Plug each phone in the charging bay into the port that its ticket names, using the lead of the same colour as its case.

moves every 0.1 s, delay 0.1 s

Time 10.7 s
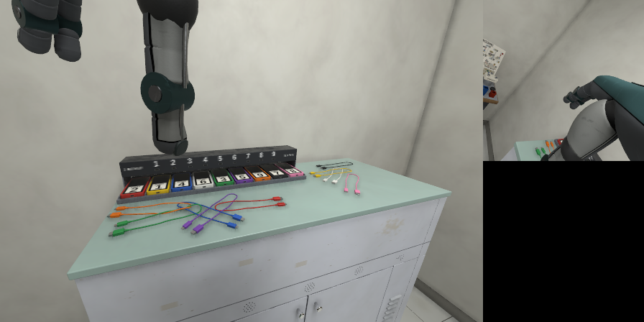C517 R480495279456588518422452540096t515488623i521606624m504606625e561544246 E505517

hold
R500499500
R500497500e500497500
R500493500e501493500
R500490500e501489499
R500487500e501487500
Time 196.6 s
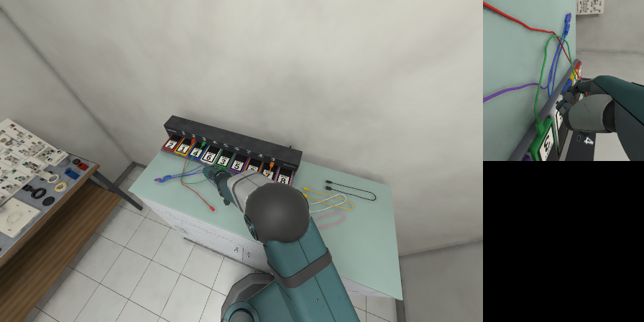C555 R476679362523571567407497536000t533578594i529610621m505540564e515567274 E560555

R550494476494512506500
R555493474494513506500
R557494474493514506500
R557494475493515506500
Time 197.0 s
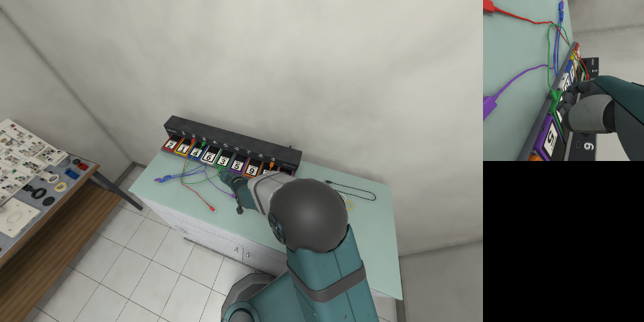C555 R498676351528579555415493552000t533578594i529610621m505540564e525557270 E560555

R557494475494515506500
R557494474494516506500
R558494474494517506500
R558494475495518506500
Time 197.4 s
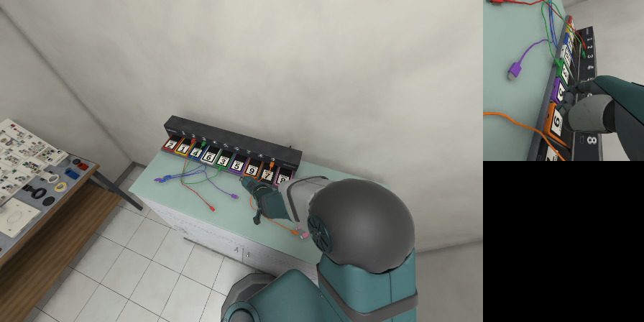C555 R521674339531585542430491571000t533578594i529610621m505540564e535549264 E560555

R558495474495519507500
R558495474495519507500
R558494474495520507500
R558494474496521507500
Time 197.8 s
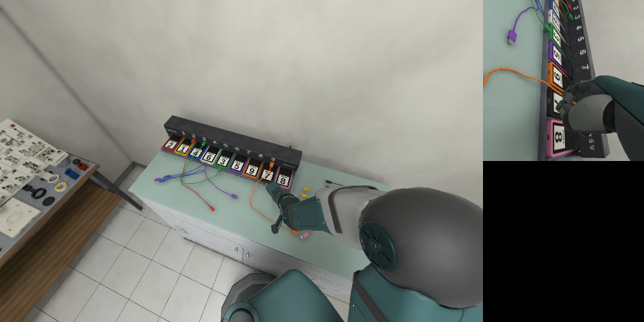C555 R543672327531591527453490588000t533578594i529610621m505540564e545543258 E560555

R559494473497522507500
R559494473497522507500
R560494472497523507500
R559494472497524507500
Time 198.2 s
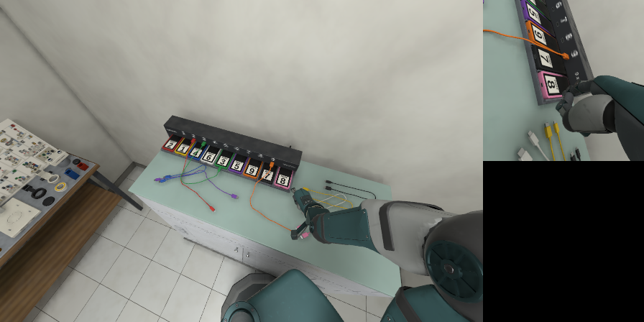C555 R566670315527595514485490598000t533578594i529610621m505540564e555539250 E560555

R560494472498525507500
R560494472498525507500
R560494471499525507500
R559494471499525507500
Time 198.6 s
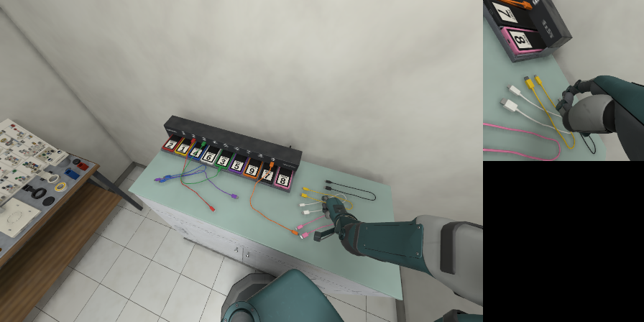C555 R589667304519598504522492597000t533578594i529610621m505540564e562536242 E560555

R559493471500525507500
R560493471500526506500
R560494470501526506500
R560494469501525506500
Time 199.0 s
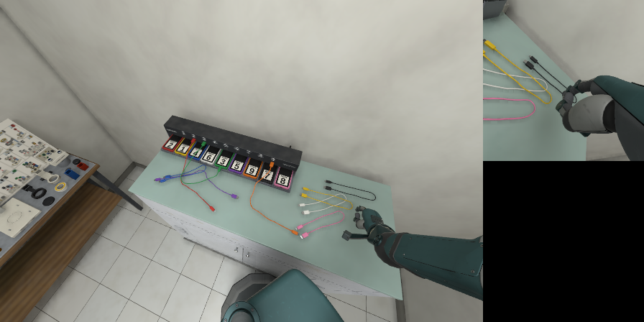C555 R611665292508600499556496583000t533578594i529610621m505540564e568535236 E560555

R557494470501524506500
R548495474501519505500
R536496480501514503500
R521498488
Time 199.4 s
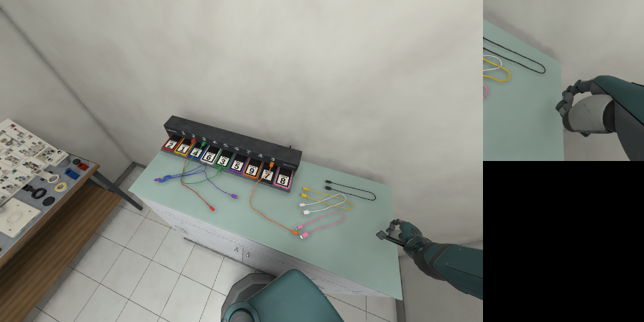C555 R629663283500600500577500564000t533578594i529610621m505540564e574535232 E560555

R509499494500502500500
hold
hold
R501500499500500500500
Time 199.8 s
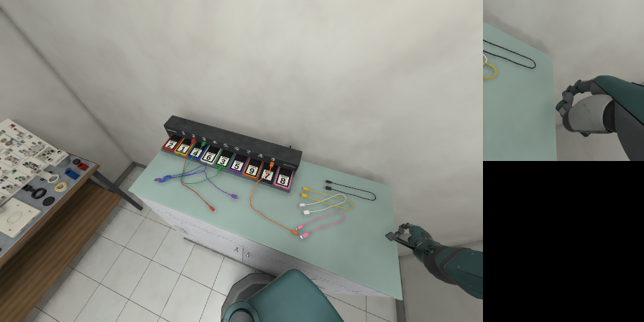C555 R632663281500600500578500562000t533578594i529610621m505540564e574536231 E560555

hold
B500500501
B500500505
B500500510
B499500515
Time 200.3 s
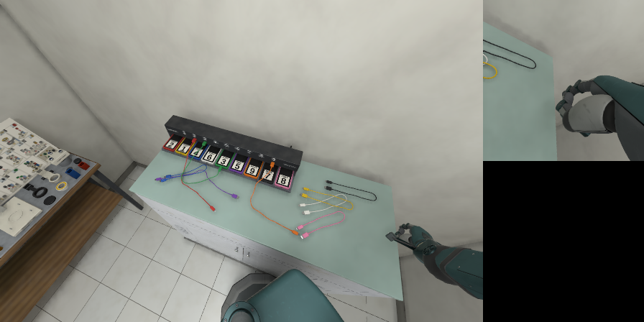C555 R632663281500600500578500562000t533578594i529610621m505540564e574536231 E560555

B499500520
B499500525
B499500530
R500500501 B498500535
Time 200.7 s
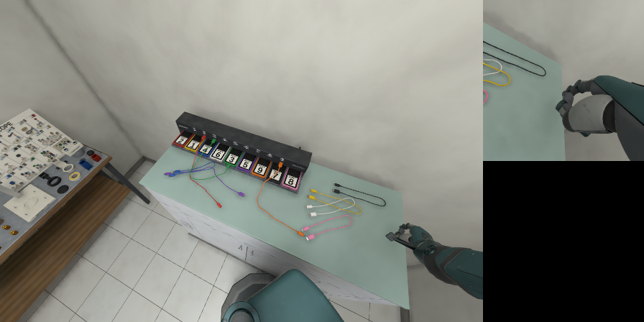C555 R632663281500600500578500562000t533578594i529610621m505540564e574536231 E560555

B498500540
B498500544
B498500549
R500500500 B498500553
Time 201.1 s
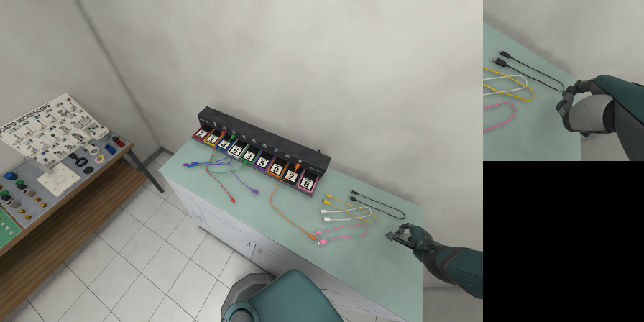C555 R632663281500600500578500562000t533578594i529610621m505540564e574536231 E560555

B498500557
B497500561
B497500565
R499500500 B497500568
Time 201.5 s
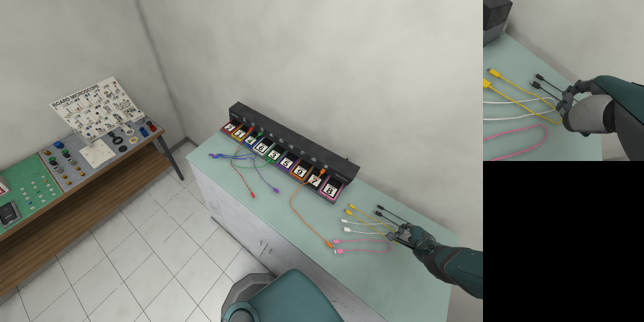C555 R631663281500600500578500562000t533578594i529610621m505540564e574536231 E560555

B497500571
B497500574
B497500577
B496500579
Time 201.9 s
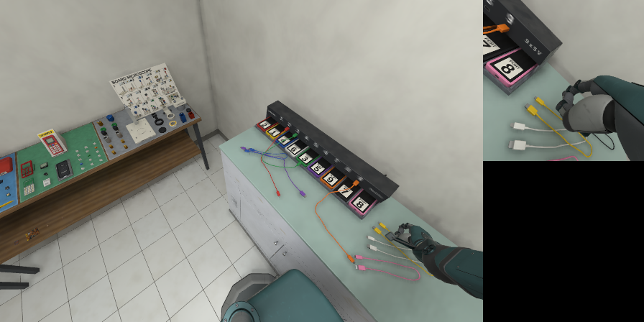C555 R631663281500600500578500562000t533578594i529610621m505540564e574536231 E560555

B496500582
B496500584
B496500585
B496500587
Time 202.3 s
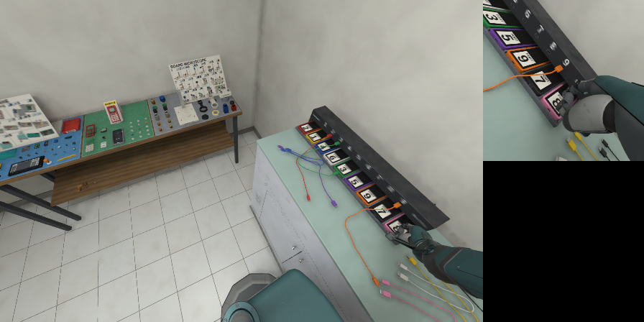C555 R631663281500600500578500562000t533578594i529610621m505540564e574536231 E560555

B496500588
B496500589
B496500589
B496500589
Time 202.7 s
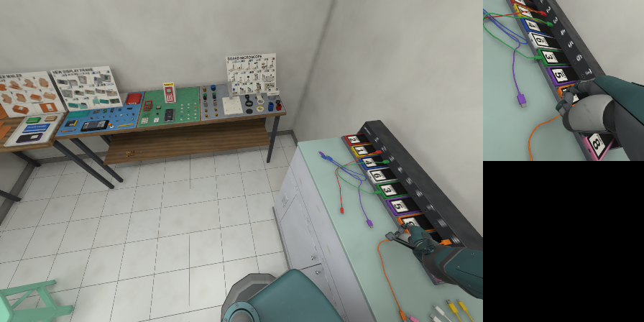C555 R631663281500600500578500562000t533578594i529610621m505540564e574536231 E560555

B496500589
B496500589
B496500588
B496500587
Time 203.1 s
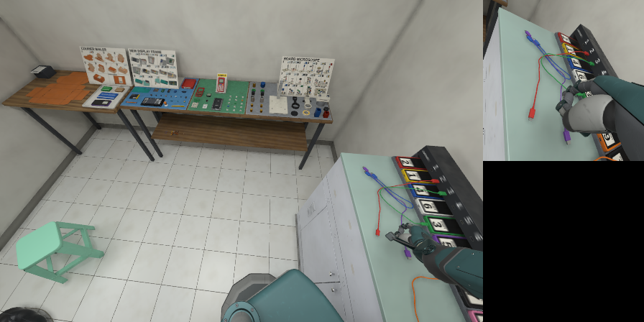C555 R631663281500600500578500562000t533578594i529610621m505540564e574536231 E560555

B496500585
B496500584
B497500582
B497500580
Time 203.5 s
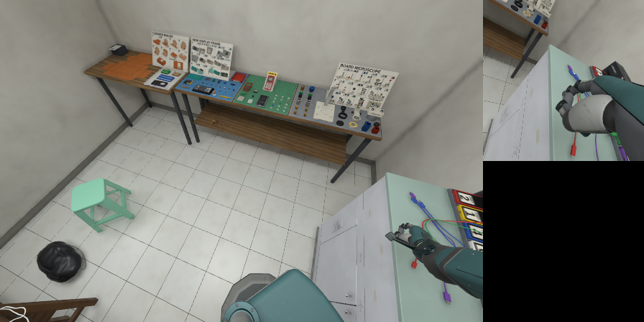C555 R631663281500600500578500562000t533578594i529610621m505540564e574536231 E560555

B496500577
B496500574
B497500572
B497500568
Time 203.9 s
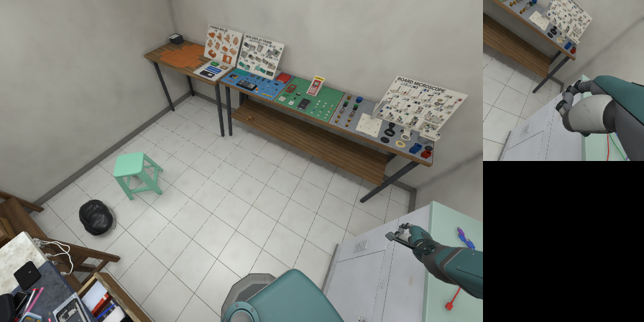C555 R632663281500600500578500562000t533578594i529610621m505540564e575536231 E560555

B497500564
B497500560
B497500557
B497500553
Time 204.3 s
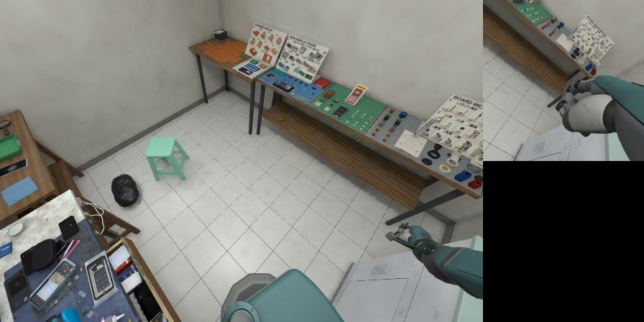C555 R631663281500600500578500562000t533578594i529610621m505540564e574536231 E560555

B498500548
B498500543
B498500538
B498500534
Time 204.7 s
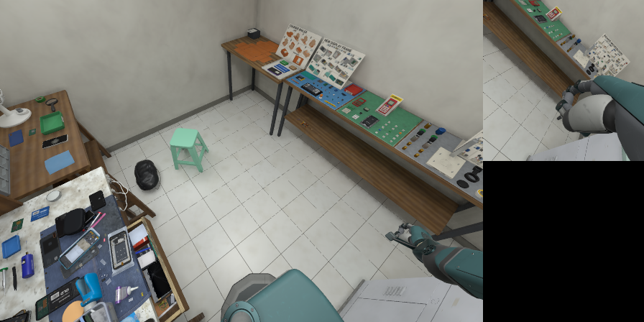C555 R631663281500600500578500562000t533578594i529610621m505540564e574536231 E560555

B499500530
R501500500 B499500524
B499500519
B499500514
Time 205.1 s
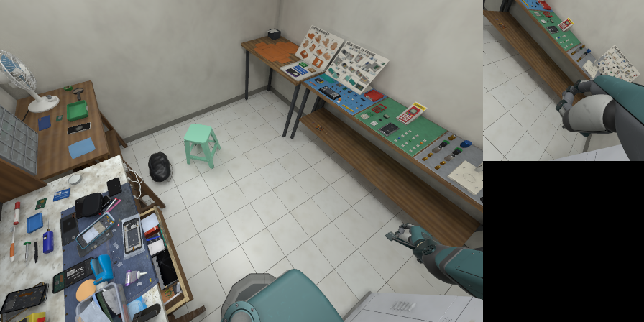C555 R632663281500600500578500562000t533578594i529610621m505540564e574536231 E560555

R500500499 B499500509
hold
hold
hold
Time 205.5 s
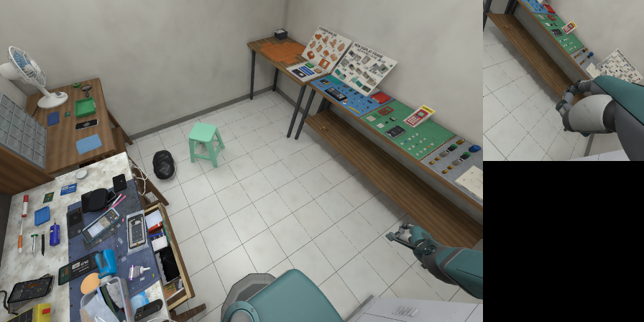C555 R632663281500600500578500562000t533578594i529610621m505540564e575536231 E560555

B502500500
B511500500
B524500499
B537500498
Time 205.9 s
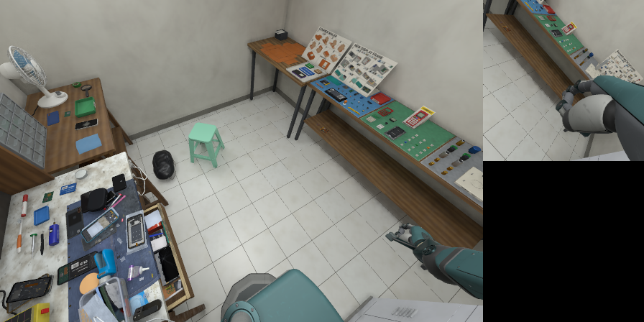C555 R632662281501600500578499562000t533578594i529610621m505540564e576536232 E560555

B548500497
B556500497
B561500497
B564499497
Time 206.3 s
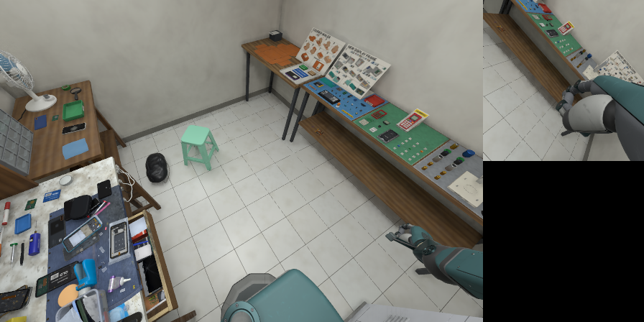C555 R632663281500600500578500562000t533578594i529610621m505540564e575536232 E560555

B563499497
B560500500
B554500501
B545500499
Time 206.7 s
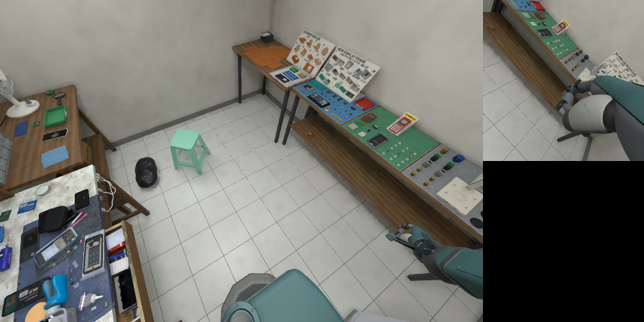C555 R631663281500600500578500562000t533578594i529610621m505540564e574536231 E560555

B533500499
B520500500
hold
hold
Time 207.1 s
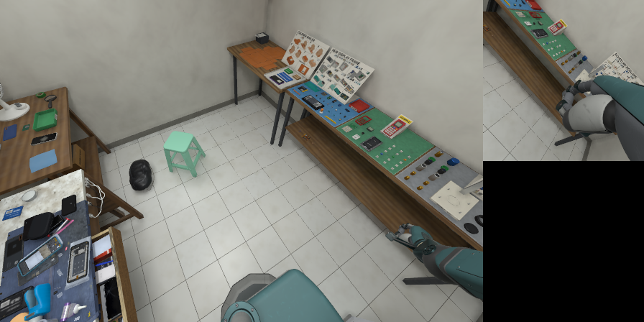C555 R631663281500600500578500562000t533578594i529610621m505540564e574536231 E560555

hold
hold
hold
B500500500 E497500
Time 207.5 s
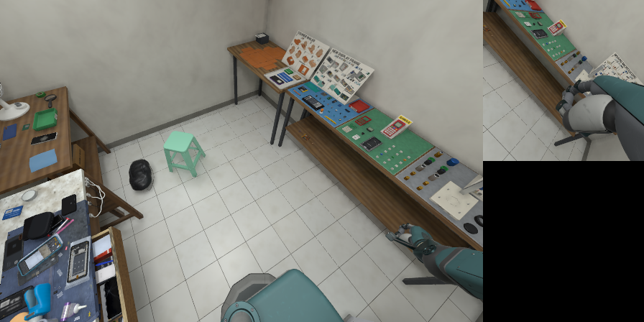C555 R632663281500600500578500562000t533578594i529610621m505540564e574536231 E560555

E485500
E465500
E438500
E411500
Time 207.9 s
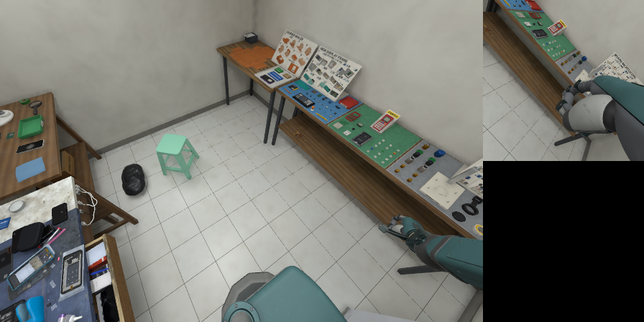C555 R625663297500600500571500571000t533578594i529610621m505540564e574536240 E553555

E386500
E364500
E346500
E333500
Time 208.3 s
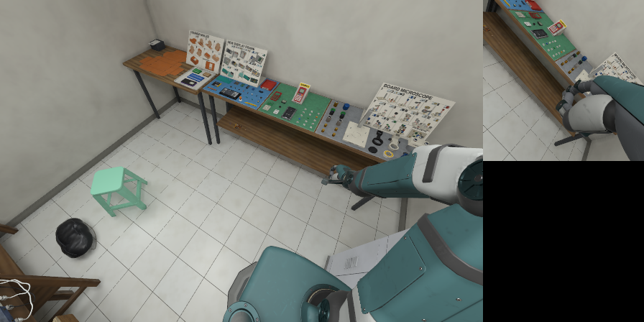C555 R575663352500600500524500597000t533578594i529610621m505540564e560536277 E522555

E325500
E323500
E326500
E335500
